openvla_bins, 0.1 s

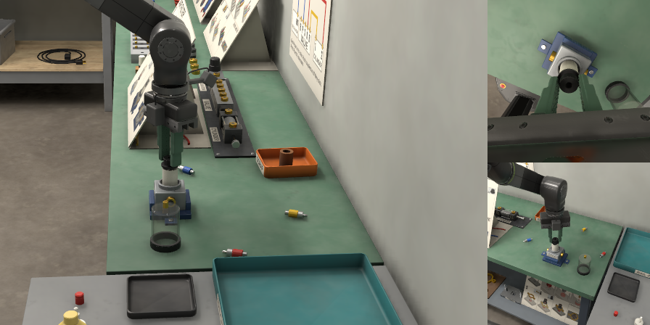R -142 -11 1571, -4 91 41, 66 33 -67, 27. Base. Camera 752, 4 -91 -41

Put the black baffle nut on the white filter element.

128 128 128 128 128 128 92 128 128 128
